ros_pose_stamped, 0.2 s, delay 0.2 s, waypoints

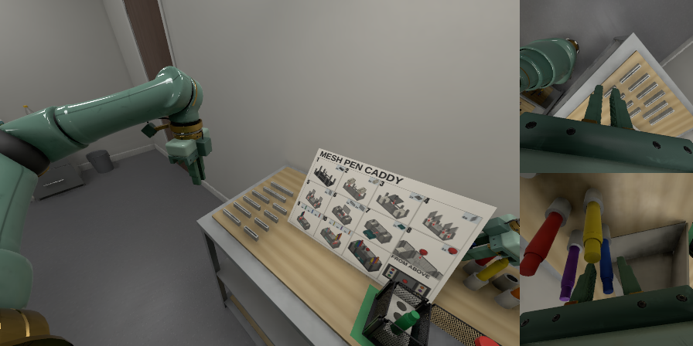R 612 -362 116, 14 35 -93, -94 35 -1, 33. L 431 333 279, 0 0 -100, 98 18 0, 13. Base. Camera 149 35 548, 76 33 -56, 39 -92 0
right_pose: {position: {x: 0.6122, y: -0.3618, z: 0.1156}, orientation: {x: -0.561, y: 0.806, z: 0.106, w: 0.159}}
right_gripper: {position: 0.0333}
left_pose: {position: {x: 0.4311, y: 0.3326, z: 0.2789}, orientation: {x: -0.639, y: -0.769, z: -0.001, w: 0.002}}
left_gripper: {position: 0.0128}
base: {forward: 0.0000, left: 0.0000, turn_left: 0.000}

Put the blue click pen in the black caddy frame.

right_pose: {position: {x: 0.6124, y: -0.3617, z: 0.1156}, orientation: {x: -0.561, y: 0.806, z: 0.106, w: 0.159}}
right_gripper: {position: 0.0011}
left_pose: {position: {x: 0.4310, y: 0.3329, z: 0.2789}, orientation: {x: -0.638, y: -0.770, z: -0.005, w: 0.003}}
base: {forward: -0.0003, left: 0.0001, turn_left: -0.001}
